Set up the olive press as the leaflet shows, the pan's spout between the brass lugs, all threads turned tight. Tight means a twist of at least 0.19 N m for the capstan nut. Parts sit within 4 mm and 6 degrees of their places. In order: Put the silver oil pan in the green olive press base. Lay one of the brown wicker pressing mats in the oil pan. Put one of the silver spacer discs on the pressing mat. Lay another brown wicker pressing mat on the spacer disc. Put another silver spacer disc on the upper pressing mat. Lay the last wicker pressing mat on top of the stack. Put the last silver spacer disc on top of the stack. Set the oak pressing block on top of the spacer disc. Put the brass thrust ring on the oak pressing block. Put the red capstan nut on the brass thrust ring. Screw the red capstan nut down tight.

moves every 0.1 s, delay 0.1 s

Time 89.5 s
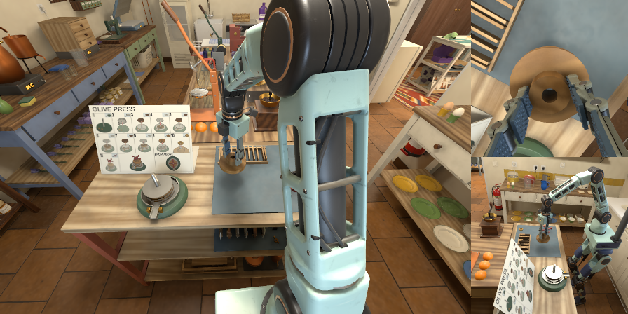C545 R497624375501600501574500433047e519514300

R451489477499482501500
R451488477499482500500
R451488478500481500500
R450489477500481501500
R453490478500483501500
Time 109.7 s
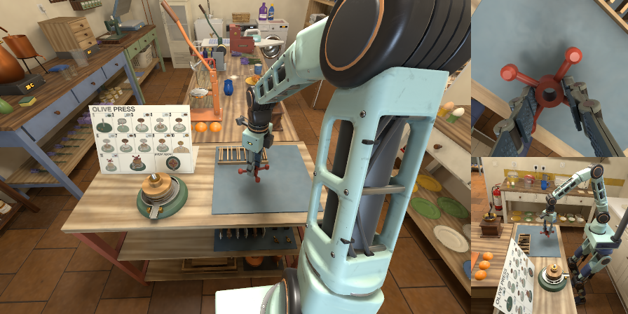C545 R517631367501600500557499582036e534512296

R448489502500506500500
R448489501500505500500e486505509
R449489501500505501500
R449489501500506501500
R448489501500506501500
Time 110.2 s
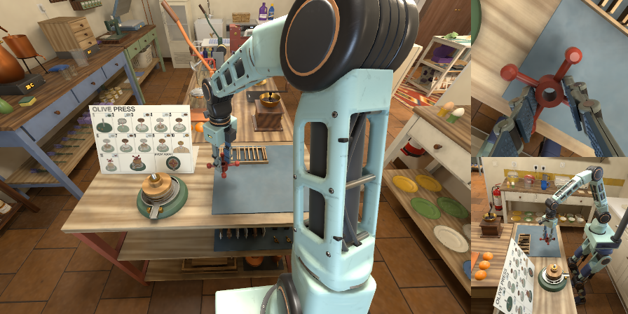C545 R488625368501600500566499576036e525514301

R447489502500505501500
R448489502500505501500
R449489501500506501500
R452489501500506500500
R456490501500505500500
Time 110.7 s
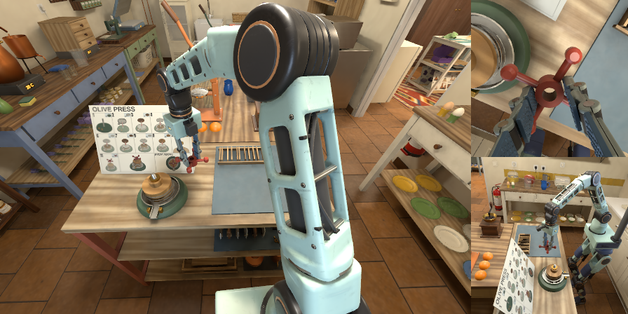C545 R460619370501600500573500568036e513520307

R466493501501503501500
R476495501501502501500
R488496500
hold
R500499500
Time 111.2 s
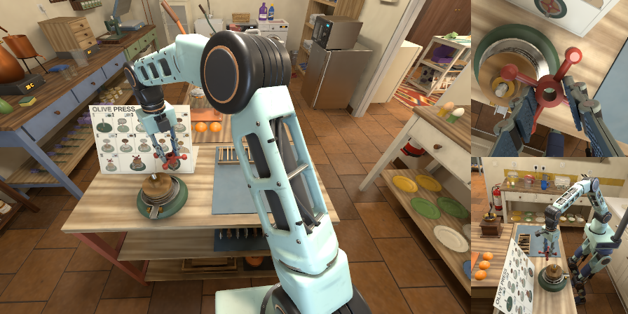C545 R444616370501600500577499563036e503526310

hold
R498499499
R491500492
R481500484
R474500478
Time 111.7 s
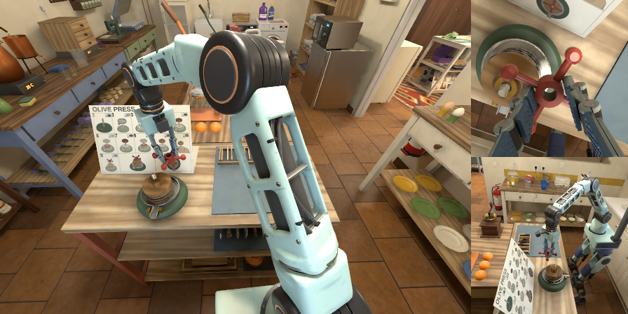C545 R442616369501600500577500563036e503526310

R472500476
R477502481499500501500
R484504487
R493507494
R498508497
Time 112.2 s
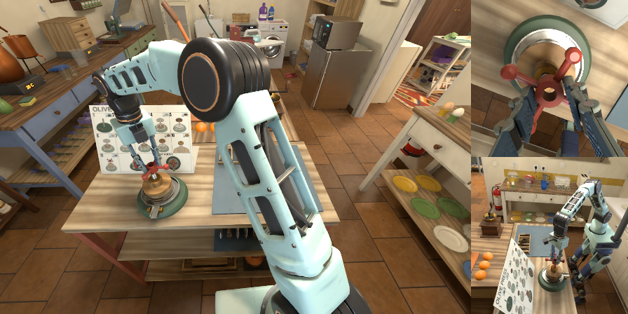C545 R429618359500600500577500563036e497527308

hold
R500500500
R500499500
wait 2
R500500500
R500501500
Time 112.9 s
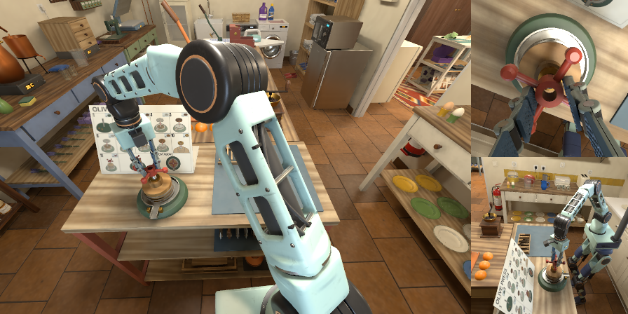C545 R429620359500600500577500563036e496527308

R500502500
R501502498500501500500
R501501499500507500500
R501501499500514500500
R501502499500522500500
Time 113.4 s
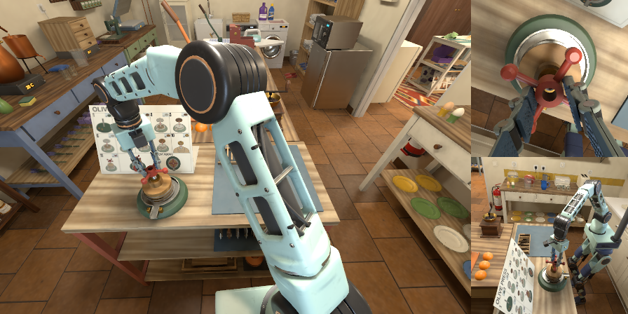C545 R428621359500600500580500560036e496527308

R501502499499530500500
R501501499499539500500
R501501499499545500500
R501501499499547500500
R501502499499547500500
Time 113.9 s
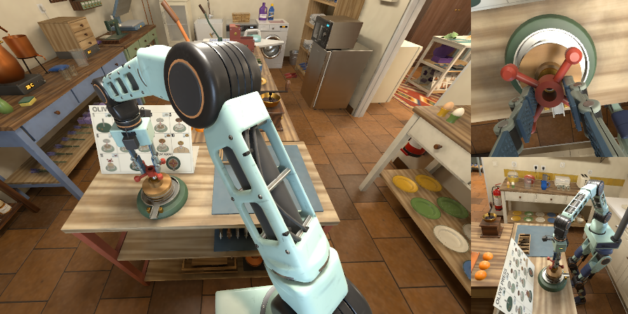C545 R428621359500600501600500503036e493526305

R501502499498547500500
R501502499498548500500
R501501499498548500500
R501501499499546500500
R501501499499541500500
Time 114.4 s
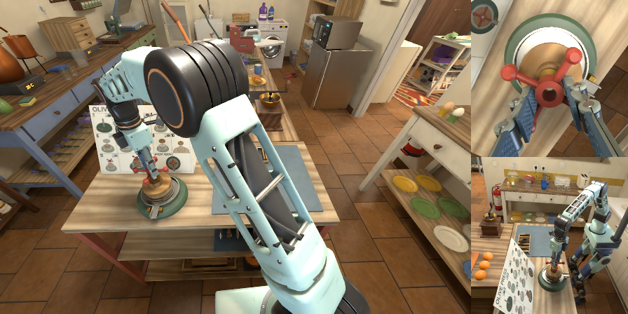C545 R428621359500600501565501424036e489526300

R501501499499535500500
R501501499499527500500
R501501499499518500500
R501501499499509500500
hold
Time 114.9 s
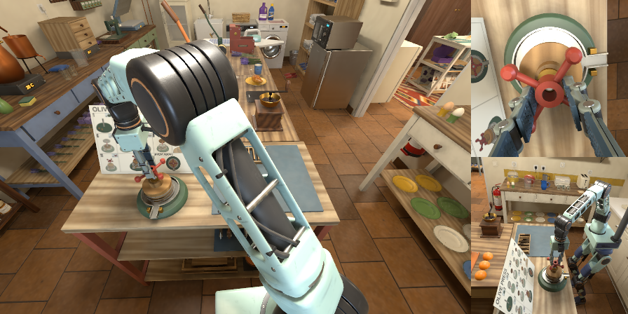C545 R428621359500600501513501401036e486526297

hold
R500499500500500500500
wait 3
R500500500500500500514
hold
hold
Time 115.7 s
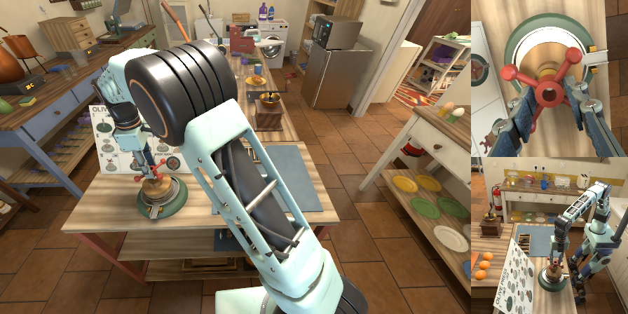C545 R428621359500600501510501401043e486526297

hold
R500500500
R501493500499500500500
R501485499
R502484490499500500500
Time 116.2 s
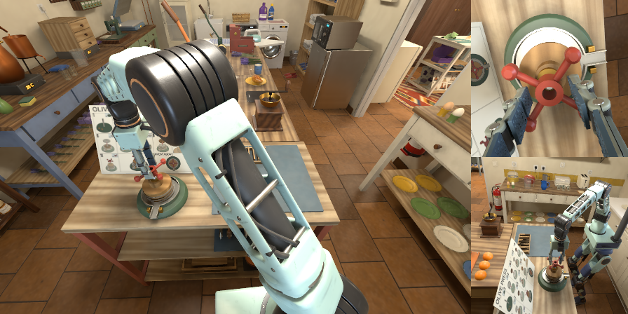C545 R429619359500600500510500401050e486526297

R503488479499500500500
R503494476499500500500
R502498479
R502501488
hold
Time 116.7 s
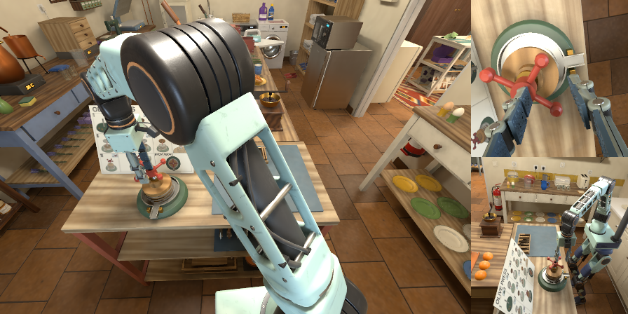C545 R430615349500600499510499401050e490520292

hold
hold
hold
R500499500500500500460
R500500500500500500460
R500500500500500500460
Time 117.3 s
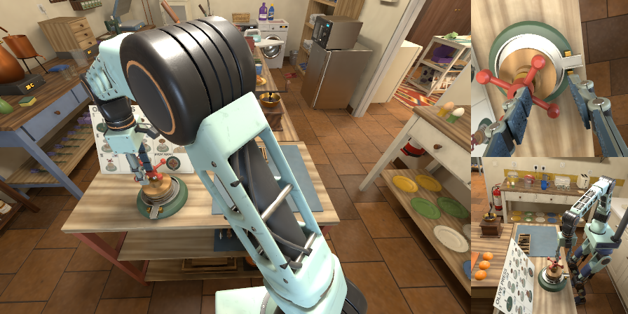C545 R430615349500600499510499401050e490520291

R500500500500500500460
R500500500500500500467
hold
hold
hold
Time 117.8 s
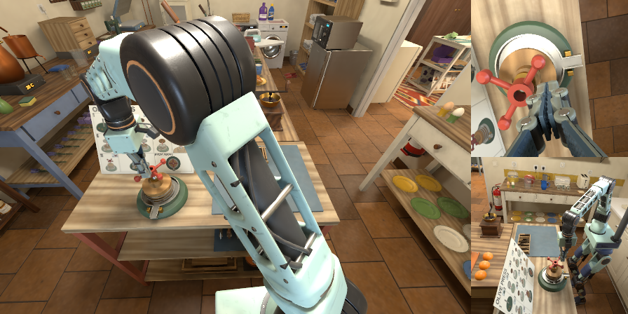C545 R430615349500600499510499401000e490520291

R500502500
R499507500
R497512501501499500500
R494514500501498500500
R490513500500497500500
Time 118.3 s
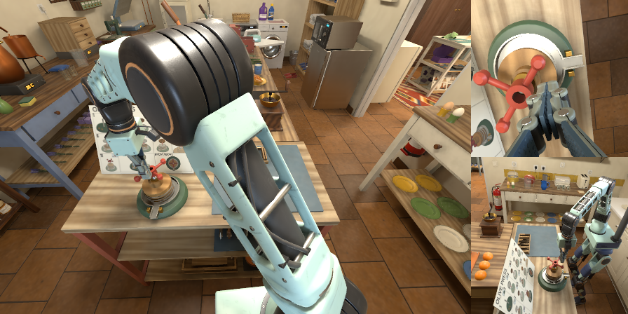C545 R429618349500600500511500401000e489521292

R484509504500496500500
R480504511500495500500
R478502520500493500500
R484502529500492501500
R496502536500492501500
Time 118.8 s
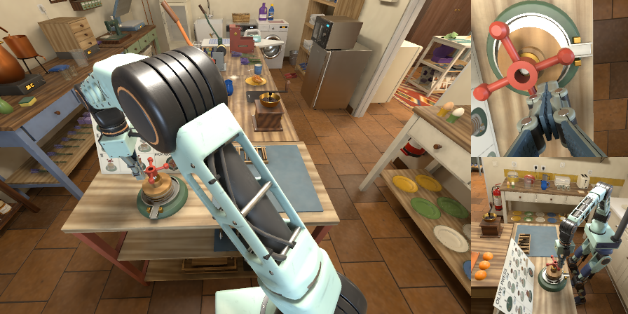C545 R421621354501600499520499402000e482528297

R512501537500492501500
R527501528501492501500
R536500514501492501500
R539500496501492500500
R532500479500492500500
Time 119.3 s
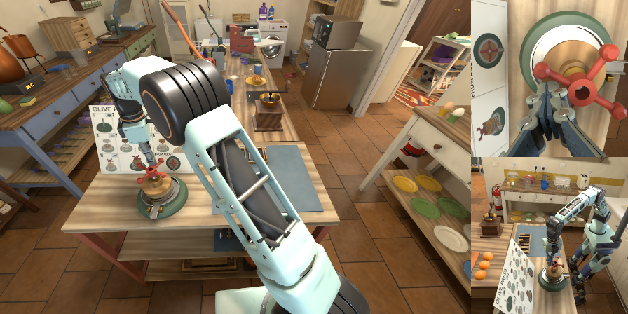C545 R429622368500600499535500406000e485531305

R518499465500492499500
R503500461500492499500
R483500464500492499500
R470500475499493499500
R461501490499492500500
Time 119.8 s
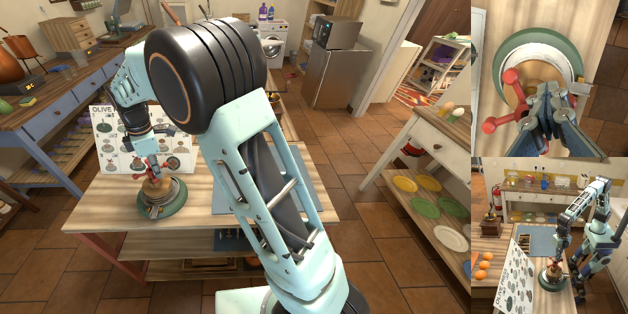C545 R435622353500600501548501412000e492520295

R462502508499492500500
R470502525499492500500
R484502536500492501500
R504502539500492501500
R520500533501492501500
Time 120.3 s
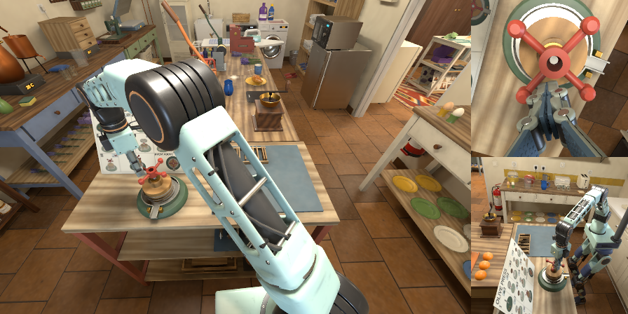C545 R419623359501600499561499421000e482532303

R533500521501492501500
R539500505500492501500
R536500486500492500500
R526500472501492500500
R510499462501492500500
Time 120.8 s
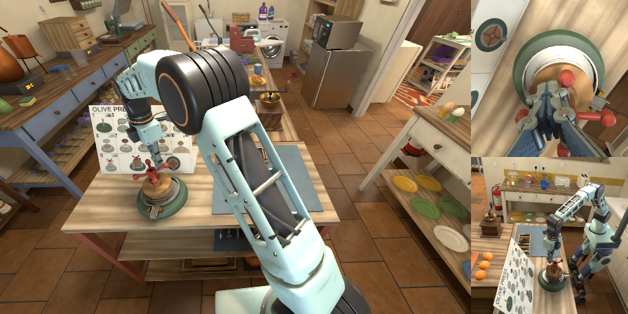C545 R435623366500600499572500431000e491527304

R492499462500492499500
R475501469499492499500
R464501482499492499500
R461501501499492500500
R466502518500492500500
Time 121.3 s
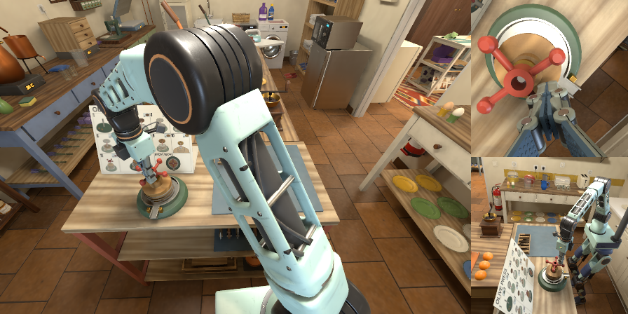C545 R429623350500600500582500443000e491523297

R476502531500492501500
R494502538500492500500
R514501538500493501500
R527501530501493501500
R537500512501492501500
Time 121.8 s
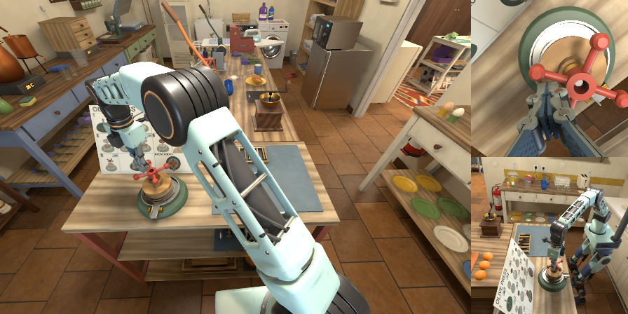C545 R422624365500600499590499456000e484535308

R538499494501492500500
R533499478501492499500
R519500467500492500500
R500500461500492499500
R484500464500492499500e499494489
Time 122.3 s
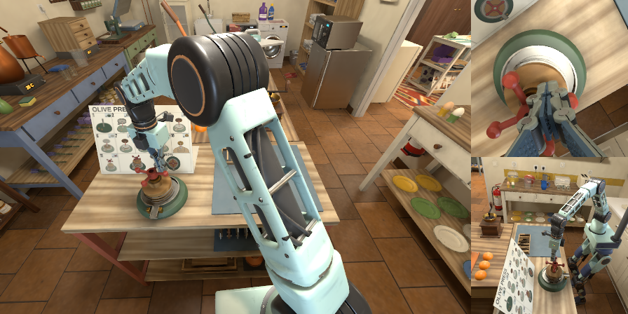C545 R437624360499600500595501469000e496523302

R468500475499492499500e488505499
R463501493499492500500e479516508
R462502510499492500500
R471502524500492500500
R487502537500492501500
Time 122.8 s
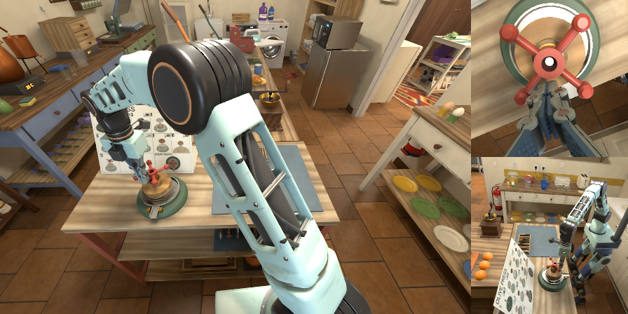C545 R423624352501600500599499484000e489527303

R504501540500492501500
R521501534501492501500
R532501519501492501500
R539499502501492501500
R537500487500492500500
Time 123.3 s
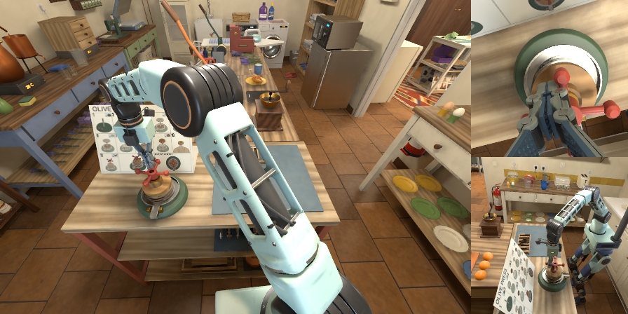C545 R427625368500600499600500500000e490534311

R525500471500492500500
R509500462500492499500
R492500461500492499500
R475500469500492499500
R464501484499492499500
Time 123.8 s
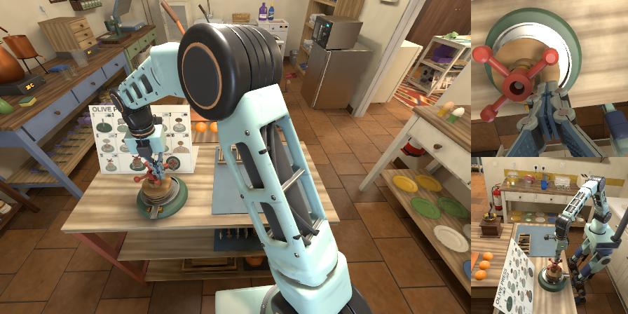C545 R436625354499600500599501515000e498522302

R460501500499492500500
R466501519500492500500
R479501531500492500500
R493501536500492501500
R506502534500493501500
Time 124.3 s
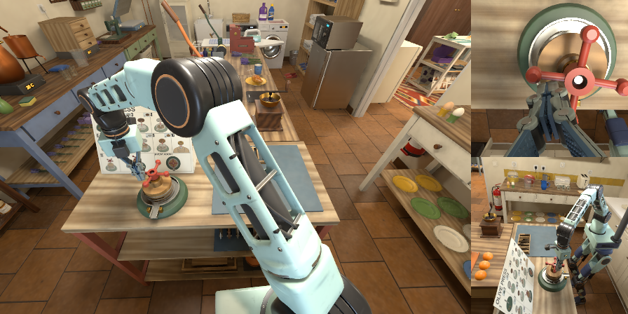C545 R419625357501600500595499530000e487532308

R515501525500494501500
R517499516501495501500
R514495510501496500500
R509489504500497500500
R504482501
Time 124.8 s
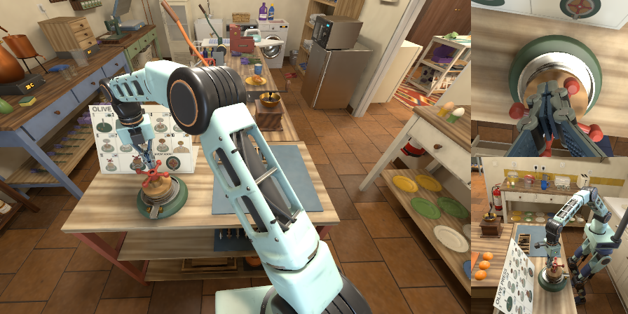C545 R425625369500600499592500540000e490536314

R501482500
R499490499
hold
hold
hold
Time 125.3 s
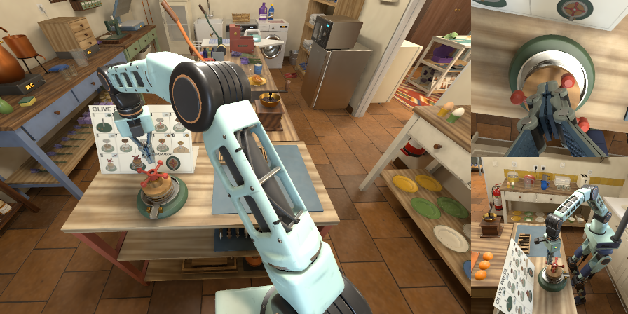C545 R426619369500600499591501541000e491534313

R502500492501498500540
R504500484501496500540
R505499480501495500540
R505500481500495499540
R503506486500496499532
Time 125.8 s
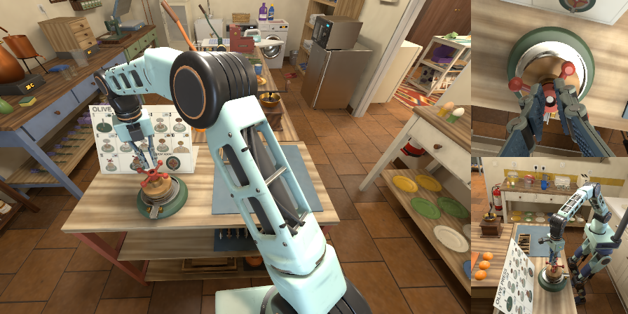C545 R427619364500600500589500546022e493529309

R502512491500497500500
R501516496
R501515499
R500510500
hold
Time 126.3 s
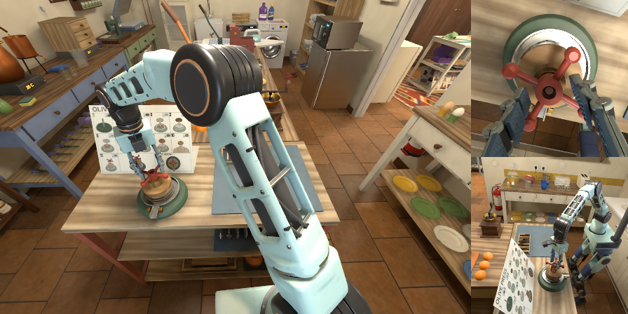C545 R428625359500600501587500550054e494528308

hold
hold
R500500500500500500472
hold
hold
hold
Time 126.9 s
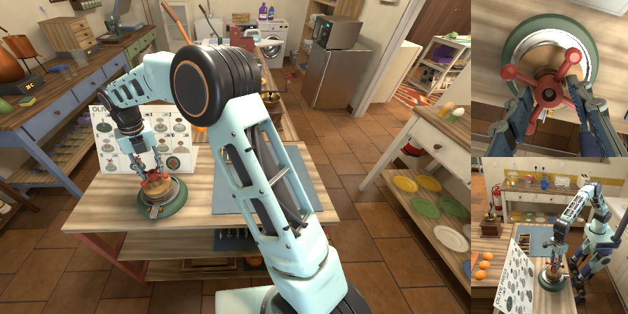C545 R428626359500600500587500550040e494528308

hold
hold
R500500500500505500500
R500500500500514500500
R500500500500525500500
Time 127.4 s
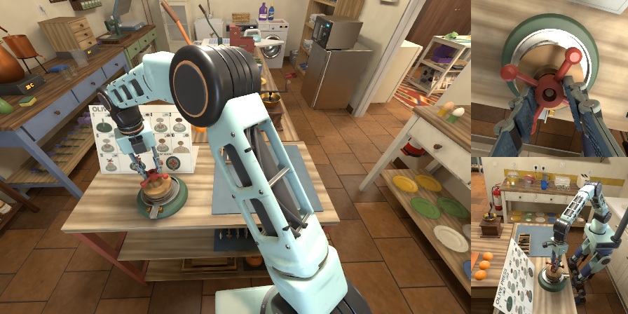C545 R428626359500600500590500545036e494528308

R500500501500535500500
R500500501499541500500e495499496
R500500501499543500500
R500500501499538500500
R500500501500530500500
